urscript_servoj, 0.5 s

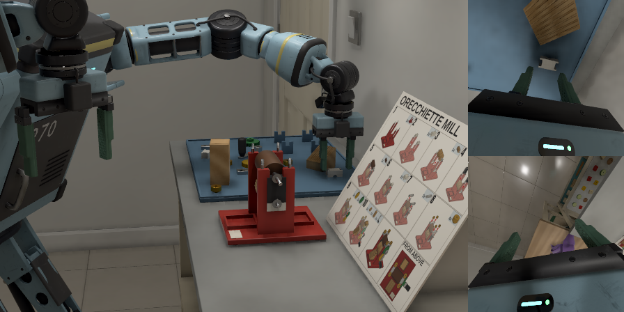R joints -10 105 58 116 -69 104 -112, 383 -401 254, 0 0 -100, 48 88 0, 110. L joints 126 35 -123 59 -68 73 133, 634 359 45, 0 1 -100, 90 43 0, 50. Torso joints 423. Base. Camera 907 -1251 543, -30 91 -28, 95 31 -1
servoj([-0.1747, 1.8379, 1.0085, 2.0160, -1.2035, 1.8110, -1.9588]) # right
rq_move(0) # right
servoj([2.1912, 0.6081, -2.1401, 1.0218, -1.1932, 1.2761, 2.3279]) # left
rq_move(139) # left
set_torso([0.423])
set_base([0.000, 0.000, 0.0000])

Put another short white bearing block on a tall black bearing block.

servoj([2.1482, 0.6008, -2.1387, 1.0041, -1.1980, 1.2449, 2.3174]) # left
set_base([0.000, 0.000, 0.0002])
